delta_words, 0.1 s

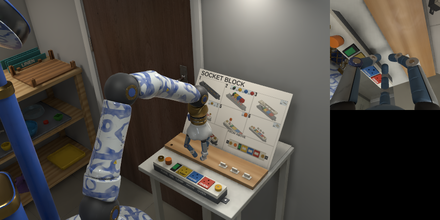R 52 855 1055, 0 100 -1, 98 0 -22, 20, tips 0 -19 147, 15 9 146, -15 9 146. Base. Camera 934, -5 52 85, 100 10 0

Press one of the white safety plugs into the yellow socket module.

R right 30 down 5 near 2 tipaway 1 ccw 27 open 3t500499500i502501501m498501501 B500500500
